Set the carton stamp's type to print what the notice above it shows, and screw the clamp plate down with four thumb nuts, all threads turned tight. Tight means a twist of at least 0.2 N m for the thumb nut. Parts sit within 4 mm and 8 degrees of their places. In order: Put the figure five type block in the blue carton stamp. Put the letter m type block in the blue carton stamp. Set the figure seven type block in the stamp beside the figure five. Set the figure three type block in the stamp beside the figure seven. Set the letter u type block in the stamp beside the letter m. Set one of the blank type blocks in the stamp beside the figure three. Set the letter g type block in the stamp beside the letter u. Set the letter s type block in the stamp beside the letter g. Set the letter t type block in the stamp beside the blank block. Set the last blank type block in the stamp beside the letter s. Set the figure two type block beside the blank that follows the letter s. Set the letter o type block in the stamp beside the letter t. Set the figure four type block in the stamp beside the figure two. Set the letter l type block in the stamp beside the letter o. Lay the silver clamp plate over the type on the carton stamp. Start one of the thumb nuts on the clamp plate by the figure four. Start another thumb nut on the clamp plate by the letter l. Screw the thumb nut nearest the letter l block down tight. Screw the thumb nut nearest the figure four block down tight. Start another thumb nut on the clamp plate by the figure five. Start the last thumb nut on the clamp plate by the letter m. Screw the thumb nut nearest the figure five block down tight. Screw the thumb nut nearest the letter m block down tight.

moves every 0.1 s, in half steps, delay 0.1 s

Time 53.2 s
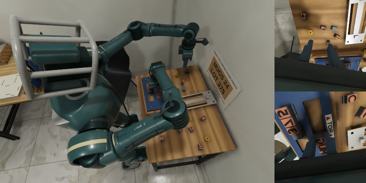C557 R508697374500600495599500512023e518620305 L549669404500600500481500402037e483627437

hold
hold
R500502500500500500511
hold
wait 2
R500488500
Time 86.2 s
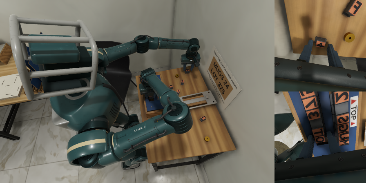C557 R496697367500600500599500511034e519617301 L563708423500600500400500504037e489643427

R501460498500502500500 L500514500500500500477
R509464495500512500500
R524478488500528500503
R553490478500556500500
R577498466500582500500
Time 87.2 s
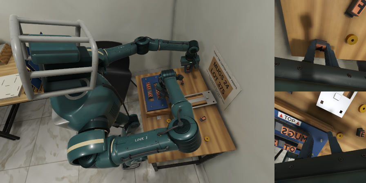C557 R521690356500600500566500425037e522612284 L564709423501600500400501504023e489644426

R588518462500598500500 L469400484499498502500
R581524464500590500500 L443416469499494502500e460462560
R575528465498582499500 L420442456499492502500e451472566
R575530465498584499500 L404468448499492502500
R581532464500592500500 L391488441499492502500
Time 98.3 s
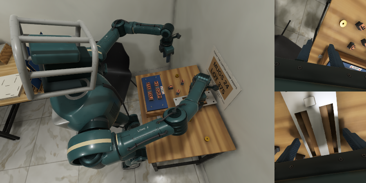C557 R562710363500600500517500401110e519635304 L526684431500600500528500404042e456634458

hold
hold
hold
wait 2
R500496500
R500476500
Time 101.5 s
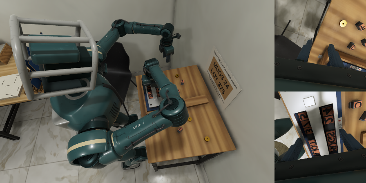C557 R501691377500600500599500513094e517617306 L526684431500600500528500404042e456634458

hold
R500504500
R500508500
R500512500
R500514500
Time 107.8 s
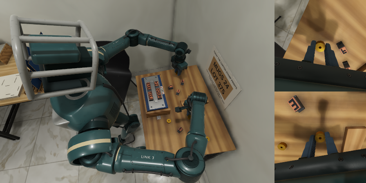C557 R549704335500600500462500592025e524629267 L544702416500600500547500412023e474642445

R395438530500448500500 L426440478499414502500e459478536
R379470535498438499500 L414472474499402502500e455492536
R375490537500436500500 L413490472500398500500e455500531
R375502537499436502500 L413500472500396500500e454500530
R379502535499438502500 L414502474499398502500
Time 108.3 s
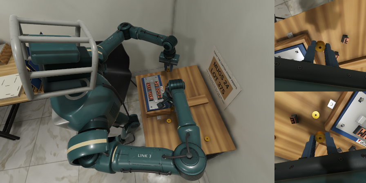C557 R522689343501600500424501564025e523620269 L525688410501600501595500468023e464637454

R390502531500444500500 L423504475499410502500
R409506525502454501500 L438506479499426502500
R446512517500472503500 L461512488499454502500
R479516507 L487518495500480500500
R496512502 L498514499
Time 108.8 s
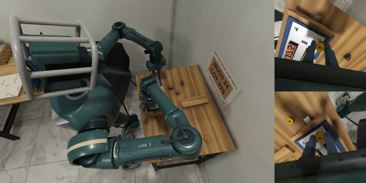C557 R496690350500600500403500524025e523620282 L507689404500600500592500540023e455638459

R500504500500500500500
hold
hold
R502506501501498498500 L499504502499502502500
R500512503503494500500 L499510502499504502500
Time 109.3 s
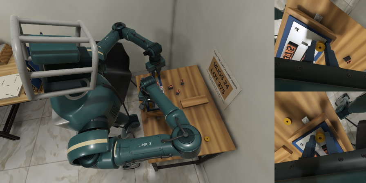C557 R496692350500600500403500523025e524621282 L506691404500600500591500542023e455639459

R499512502 L499512502500504500500
R500510500 L500512500
R500508500 L498508499
R500506500500508500500 L500506500500508500500
R500502500500550500500 L500502500500550500500
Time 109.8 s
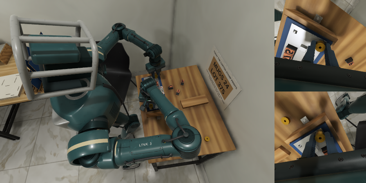C557 R496695351500600501402500521025e524623282 L506694404500600500592500539023e454640459

R499502502500594500500 L500502500500594500500e499496502
R499502502500616500500 L500502500500616500500
R499502502502620501500 L500502500500620500500
R499502502502620501500e499496502 L500502500499620502500e503492500
R499502502500620503500 L498502499499618502500
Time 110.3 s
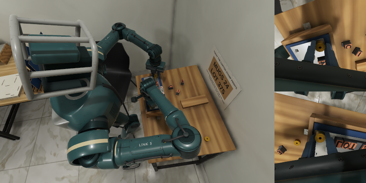C557 R496695350501600501457500590025e524623283 L506694404500600500587500451023e454639459

R498502503502620501500 L498502499499620502500
R498502503502620501500 L497502500499620502500
R498502503502620501500 L497502500499620502500
R498502503503620502500e500496500 L497502500499620502500e503494500
R499502504503620502500 L497502500499620502500
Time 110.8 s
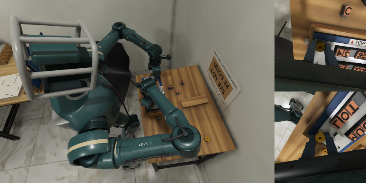C557 R496695350501600500563500578025e524623283 L506694404500600500493500400023e455638459

R499502504502622501500 L497502500499620502500
R499502504502622501500 L498502503499618502500
R499502504502620501500 L498502503499618502500e500494500
R499502504502620501500 L498502503500620500500
R501502506502620501500e500494500 L498502503502620501500
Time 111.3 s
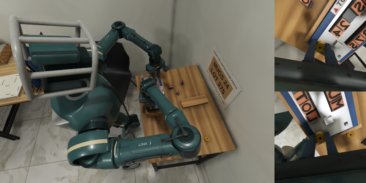C557 R495695350500600500597500477025e524622283 L506694404500600500407500463023e455637459

R502500504502620501500 L499502504502618501500
R502500504502620501500 L499502504499618502500
R502500504502622501500 L499502504499620502500
R500500503503622500500 L500500503500620500500e499494502
R500500503503620500500 L502500504500620500500
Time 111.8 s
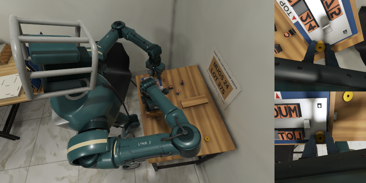C557 R495695350500600500521500402025e523621283 L506694404500600499427500568023e454637459

R500500503502618501500e499492502 L502500504500618500500
R500500503502620501500 L502500504500618500500
R502500501502612501500 L503500502500610500500
R502500501502570501500 L503500502500570500500
hold
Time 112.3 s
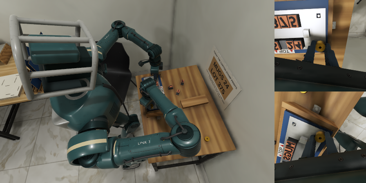C557 R495695351500600500425500433025e523620284 L506694404499600500522500598023e454636459

R500500500500504500500 L502500501501504498500
hold
hold
R500500500500500500510 L502500501500500500512
hold
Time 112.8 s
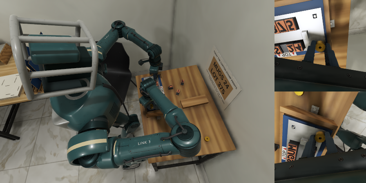C557 R495695351500600500422500437025e523620283 L506694404499600500527500596023e454636459

hold
hold
R500500500500492500500 L501500498500490500500
R500500500500450500500 L501500498500450500500e504496498
R500500500500404500500e500502500 L500500500500406500500
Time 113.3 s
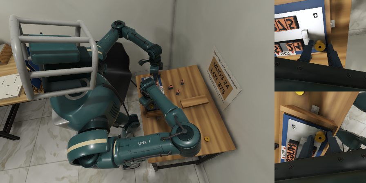C557 R495695351500600500427500432035e523620283 L506694404499600500520500598035e455636459

R500500500501384498500 L499500502501384498500
R500500500501382498500 L500500500501380498500
R500502500498382499500 L500502500500382500500
R500500500498382499500 L500500500500382500500
R500500500500380500500e499498502 L500500500500380500500
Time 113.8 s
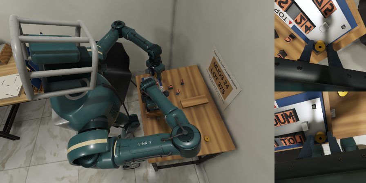C557 R496695351500600500526500403035e523621283 L506694404500600500423500564035e454636459

R500500500500380500500 L500500500500380500500e500498500
R500498500501382498500 L500500500500382500500
R500500500501380498500 L500500500500380500500
R500500500498380499500 L500500500500380500500
R502500501498380499500 L500498500500380500500e500500500
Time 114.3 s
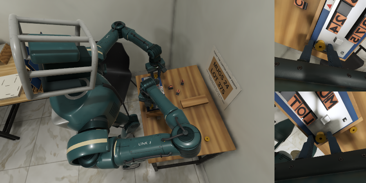C557 R495695351500600501598500482035e524621283 L506694404500600500409500458035e454637459

R500500500500382500500 L500500500500382500500
R500500500501382498500 L500500500502382501500
R500500500501380498500 L500500500502380501500e503502500
R500500500498380499500 L500500500500380500500
R500500500498382499500 L500500500500382500500
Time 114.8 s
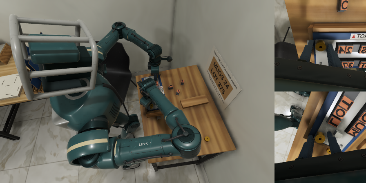C557 R496695351500600501559499581035e524622283 L506694404500600501499501400035e455638459

R500498500500382500500e500496500 L500500500500382500500e498502503
R500500500500380500500 L500500500501380498500
R500500500498380499500 L500500500501380498500
R500500500498380499500 L500500500500380500500e500500500
R500500500500382500500 L500500500500382500500
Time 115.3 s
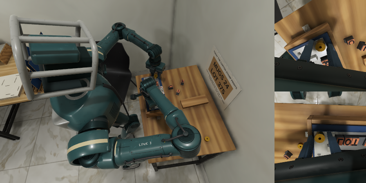C557 R495695351500600500453500588035e524623283 L506694404500600500590500455035e454639459

R500500500500382500500 L500500500500382500500
R500500500501388498500e499496502 L500500500500388500500
R500500500501430498500 L500500500500430500500
R500500500500474500500 L500500500501474498500
hold
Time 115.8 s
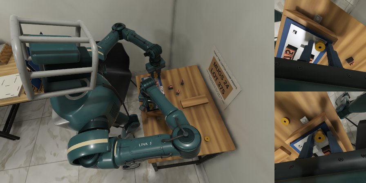C557 R495695351500600501402500521035e524623283 L506694404500600500592501540035e454640459

R500500500
R500500500500502500481 L500500500499502502481
hold
L500500500500500500500
hold
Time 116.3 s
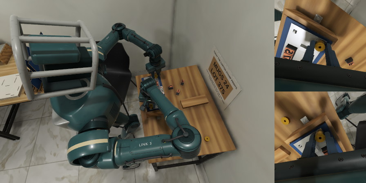C557 R496695351500600501402500521025e524623283 L506694404499600500592501540025e454640459

hold
hold
R500500500500508500500 L500500500500508500500
R500500500500550500500 L500500500500550500490
R500500500500594500500 L500500500500596500500e503490500
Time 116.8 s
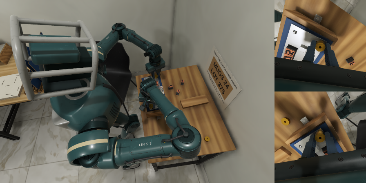C557 R496695351500600501404500528025e524623283 L506694404499600500594501533024e454640459

R500500500500614500500 L500500500500616500500
R500500500502618501500 L500500500500618500500
R497500500500620503500 L500500500500618500500
R497500500500620503500e500494500 L500500500499620502500
R499500502502620501500 L500500500499620502500
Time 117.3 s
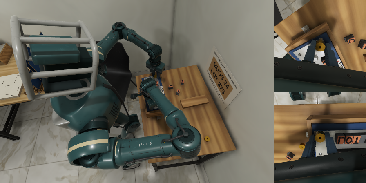C557 R496695350500600500479500598025e524623283 L506694404500600500574500433023e454639459

R499500502502620501500 L499500502500620500500
R498500503502618501500 L499500502500620500500e499492502
R498500503502620501500 L499500502499620502500
R498500503502620501500 L499500502499618502500
R498500503502620501500 L499500502499618502500
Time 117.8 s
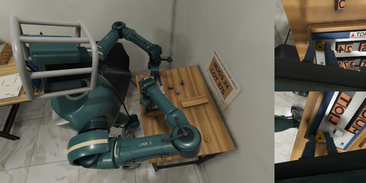C557 R496695350500600500579500561025e524622283 L506694404500600500471500404023e455637459

R499500504503620500500e499492502 L498500503500620500500
R499500504503620500500 L498500503500620500500
R499500504502618501500 L498500503499618502500e500492500
R499500504502618501500 L499500504499618502500
R499500504503620500500 L499500504500620500500
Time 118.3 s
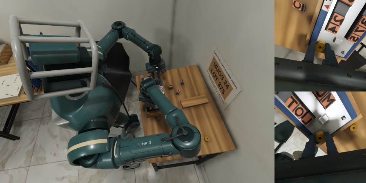C557 R495695350500600500590500456025e523621283 L506694404500600500401500485023e454637459

R500500503503620500500 L499500504500620500500
R500500503502618501500 L500500503500618500500e500494500
R500500503502618501500 L500500503500618500500
R500500503502620501500 L500500503500618500500
R500500503502620501500e498492499 L500500503500620500500
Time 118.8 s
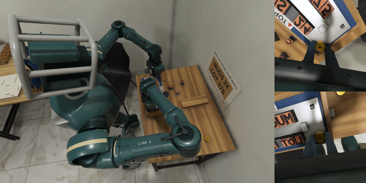C557 R495695350501600500499500400025e523620283 L506694404500600500443500582023e454636459

R500500503502620501500 L500500503500620500500e499494502
R502500501502612501500 L502500501500612500500
R502500501502570501500 L502500501500570500500
hold
R500500500500504500500
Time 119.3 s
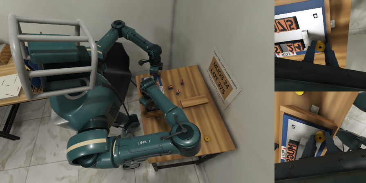C557 R495695351500600500423500437025e523619284 L506694404500600500527500596023e455635459

L502500501500500500500
hold
R500500500500500500510 L502500501500500500512
hold
hold
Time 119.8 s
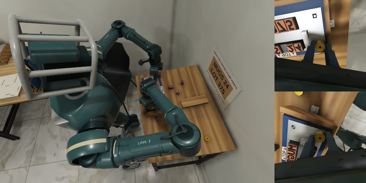C557 R495695351500600500422500437034e523619284 L506694404500600500527500596029e455636459

hold
R500500500500490500500 L500500500500492500500
R500500500501450498500 L500500500500450500500
R500500500501406498500 L500500500500404500500
R500500500498384499500 L500500500500384500500e499498502
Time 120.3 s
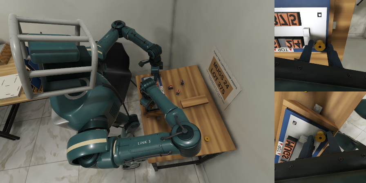C557 R496695351500600501441501419035e523619283 L506694404500600500501500600035e454636459

R500500500498382499500 L500500500500382500500
R500500500500382500500 L500500500500380500500
R500500500500380500500 L500500500500380500500
R500500500500380497500 L500500500500380500500e501500498
R500500500500382497500 L500500500502382501500
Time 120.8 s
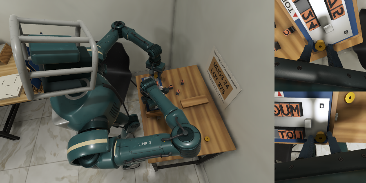C557 R496695351500600501547501412035e524621283 L506694404500600500411500545035e454637459

R500500500500380500500e499498502 L500500500502380501500
R500500500500380500500 L500500500500380500500
R500500500500380500500 L500500500501380498500
R500500500500382500500 L500500500501382498500e500500500
R500500500501382498500 L500500500500382500500
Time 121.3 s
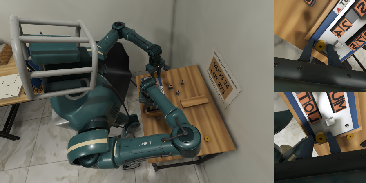C557 R495695351500600501600500504035e524622283 L506694404500600500421500439035e454638459

R500500500501380498500 L500500500500382500500
R500500500498380499500 L500500500500380500500e500502500
R500500500498382499500 L500500500500380500500
R500500500501382498500e499500502 L500500500500382500500
R500500500501380498500 L498502499500382500500
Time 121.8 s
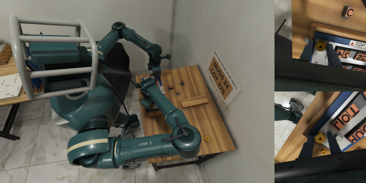C557 R495695351500600500540500592035e524623283 L506694404500600500521500402035e454638459

R501500498498380499500 L500500500500380500500e500500500
R500500500498380499500 L500500500500380500500
R500500500500382500500 L500500500500382500500
R500500500500382500500e500500500 L500500500500382500500
R502500501500382497500 L500500500502380501500
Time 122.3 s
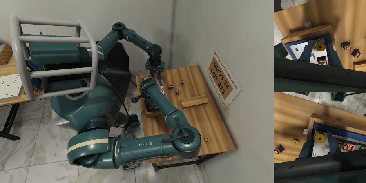C557 R495695350500600501434499575035e524623283 L506694404500600500597500476035e454639459

R502500501500388497500 L500500500502388501500e504498498
R500500500500430500500 L500500500501432498500
R500500500500476500500 L500500500501476498500
R500500500 L500500500
hold
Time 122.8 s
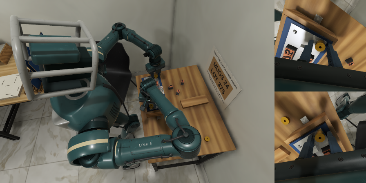C557 R496695351500600501402500520035e524624283 L506694404500600500592500540035e454639459

R500500500500500500481 L500500500500502500481
hold
hold
hold
R500500500500508500500 L500500500500508500500
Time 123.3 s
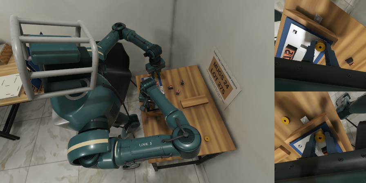C557 R496695351500600501402500520025e524624283 L506694404499600500592500540024e454639459

R500500500499550502500 L500500500500548500500
R498500499500596503500e499494502 L500500500499594502500
R498500499502616501500 L500500500499616502490
R497500500502618501500 L500500500499620502500
R499500502500620503500 L500500500500620500500
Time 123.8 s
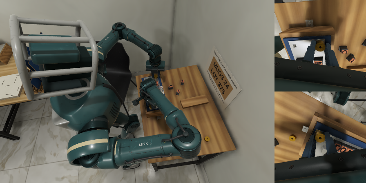C557 R496695350500600501438500579024e524623283 L506694404499600500596501471024e454639459

R499500502500620503490 L500500500500618500500e498494503
R499500502502618501500 L500500500499618502500
R499500502502620501500 L499500502499620502500
R499500502502620501500e499496502 L499500502499620502500
R498500503502620501500 L499500502500620500500e499492502
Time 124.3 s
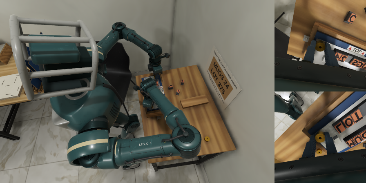C557 R496695350500600500545500589024e524623283 L506694404500600500515500401024e455638459

R498500503502618501500 L499500502500618500500
R498500503503618502500 L499500502500618500500
R499500504504620501500 L499500502500620500500
R499500504503620500500 L499500502500620500500e500494500
R499500504502620501500 L500500503500620500500
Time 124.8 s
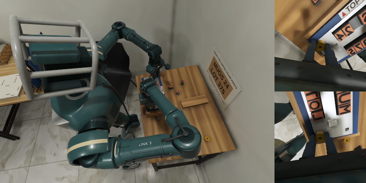C557 R496695350500600500600500499024e524622283 L506694404500600500418500443024e454638459

R499500504502620501500e499494502 L500500503500620500500
R500500503502620501500 L500500503500620500500
R500500503502620501500 L500500503500618500500e500494500
R500500503502618501500 L500500503500618500500
R500500503503618500500 L500500503500620500500
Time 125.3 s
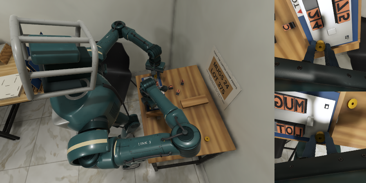C557 R495695350500600500542500409024e523621283 L506694404500600500413500549024e454637459

R500500503503620500500 L500500503499620502500
R500500503502620501500 L500500503499618502500e499496502
R500500503502620501500e499494502 L500500503500618500500
R502500501502610501500 L500500503500610500500
R502500501502570501500 L500500503500570500500
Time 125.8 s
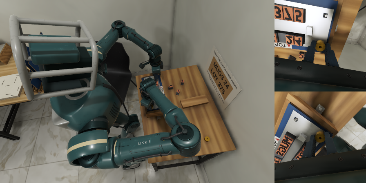C557 R495695350500600500437500422024e523620284 L506694404500600500506500600024e455636459

L502500501500526500500
hold
hold
R500500500503500500512 L499500502500498500512
hold
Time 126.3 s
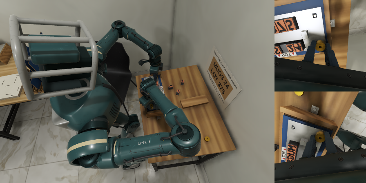C557 R496695351500600500423500437024e523620284 L506694404500600500527500596024e455636459

R500500500500500500500 L500500500
hold
R499500502500492500500 L500500500500492500500
R500500500500450500500 L500500500500450500500
R500500500500406500500 L500500500500406500500e500498500
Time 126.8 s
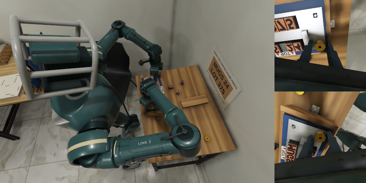C557 R496695351500600501427501431036e523620283 L506694404500600500520500598036e455636459

R500500500500386500500 L500500500500386500500
R500500500500380497500 L500500500500382500500
R500500500500380497500e500498500 L500500500500380500500
R500500500500380500500 L500500500501380498500
R500500500500380500500 L500500500502380501500e504496498
